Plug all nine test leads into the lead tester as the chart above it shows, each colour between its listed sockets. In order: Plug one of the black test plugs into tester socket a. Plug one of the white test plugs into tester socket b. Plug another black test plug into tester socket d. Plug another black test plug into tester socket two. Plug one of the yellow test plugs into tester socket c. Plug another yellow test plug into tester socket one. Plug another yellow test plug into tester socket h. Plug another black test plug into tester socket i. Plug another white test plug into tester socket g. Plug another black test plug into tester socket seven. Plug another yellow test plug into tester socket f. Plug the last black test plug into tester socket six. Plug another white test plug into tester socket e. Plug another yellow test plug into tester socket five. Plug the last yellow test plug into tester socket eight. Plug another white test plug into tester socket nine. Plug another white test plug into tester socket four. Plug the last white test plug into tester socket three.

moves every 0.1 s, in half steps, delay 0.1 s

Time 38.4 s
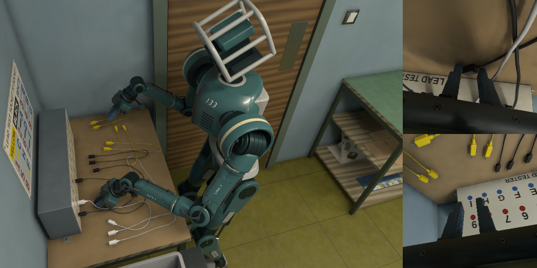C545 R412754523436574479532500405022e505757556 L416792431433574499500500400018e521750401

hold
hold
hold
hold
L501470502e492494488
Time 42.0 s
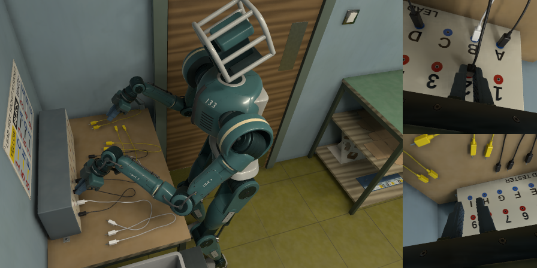C545 R412754523437574479532500405022e505757556 L404761423437574478532500405012e505741406

hold
L501500502500500500510
hold
hold
hold
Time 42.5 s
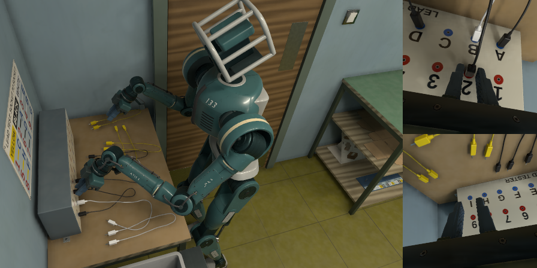C545 R412754523436574479532500405022e505757556 L404761424437574478533500405022e505741406

L502496499
L513472503
L521450506
L515460504
L505486502
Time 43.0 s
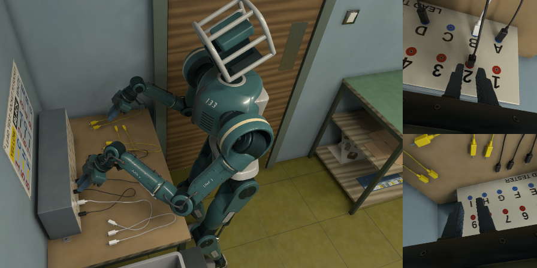C545 R412754523436574478532500405022e505757556 L407754424437574478533500405022e504740406

hold
hold
R476522523500492500500 L531496481
R450544544500484500500 L559492457
R441554556500480500500 L571496436
R440552554500478500500 L569502426e567514436
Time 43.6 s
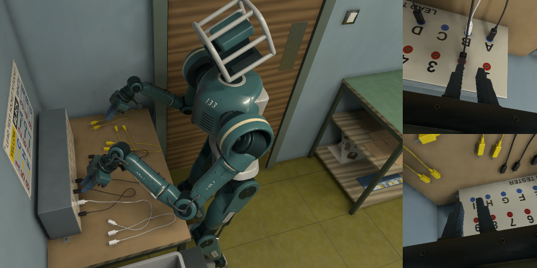C545 R405760529438574474539500408022e503755561 L415752419437574478533500405022e512744399

R439552557500478500500 L566508421
R442554555498480501500 L565508419
R453562545498484501500 L566506421
R467566532500490500500 L566506421
R481542516500494500500 L564506422
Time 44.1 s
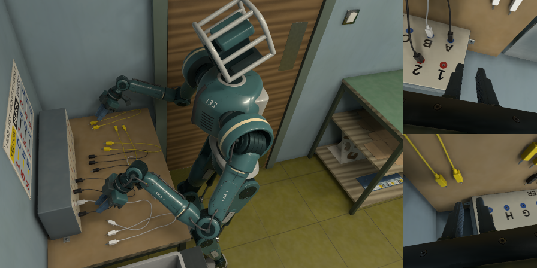C545 R391775542444574463555499416022e495751568 L433754398437574478532500405022e533745383

R495516507 L560506426
L538502455
L514500482
hold
hold
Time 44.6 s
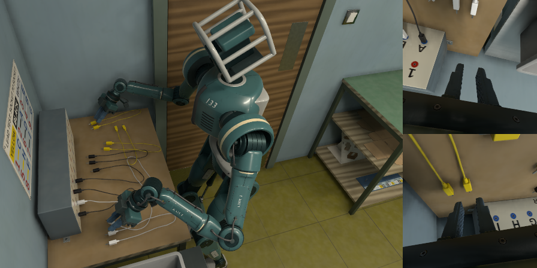C545 R389779544445574462556500417022e495751568 L443755386437574478532500405022e543743377

hold
hold
R499500498
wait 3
R492526493501504502500
R487552486503506501500
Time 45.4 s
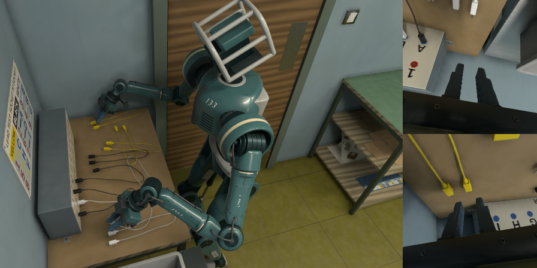C545 R389781543444574463555500416022e494751567 L443755386437574478533500405022e543743377

R490556489e498512472
R496540497
R501522502
R501508502
hold
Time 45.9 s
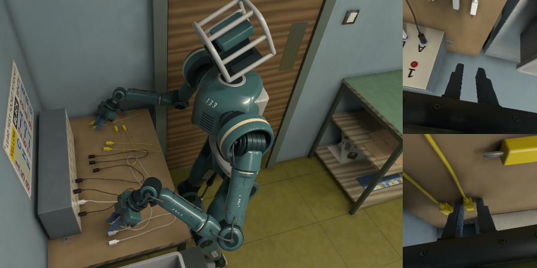C545 R387789542443574464554501416022e494753563 L443755386437574478533500405022e543743377

R500504500500500500478
hold
hold
hold
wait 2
R500464500
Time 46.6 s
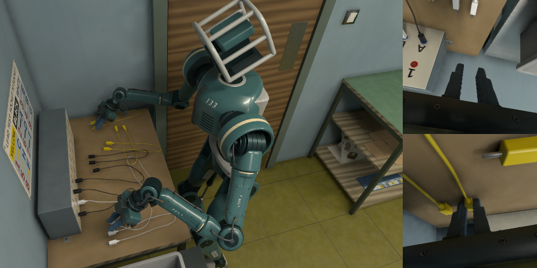C545 R387789541443574464554500416012e494753563 L443755386437574478533500405022e543743377

R502426495
R512408474500502500500
R525414450500504500500
R534424434500506500500
R538428428500506500500
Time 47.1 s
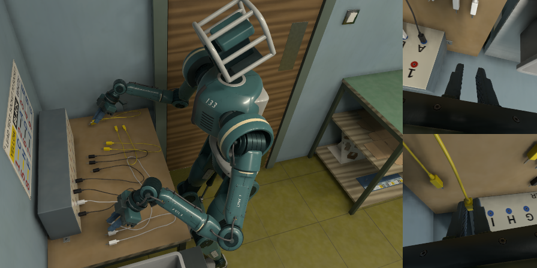C545 R391771534442574466552501414012e495753563 L443755386437574478533500405022e543743377

R538432423500504500500e498510468
R536432424500504500500e489510463
R537434422499506498500e482508460 L500502500500502500500
R538438419499506498500e476506456
R536446413500506500500
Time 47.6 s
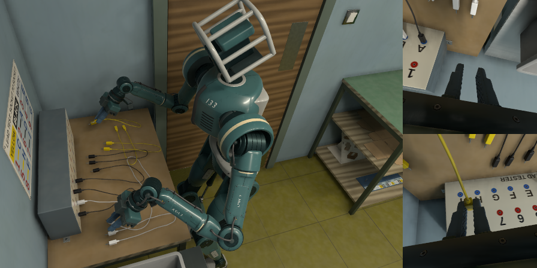C545 R402753514441574469547501412012e491755553 L442755386437574479532500405022e543743377

R535458407500506500500
R532472402500506500500
R528486397500506500500
R522506396500506500500
R518522395498506501500
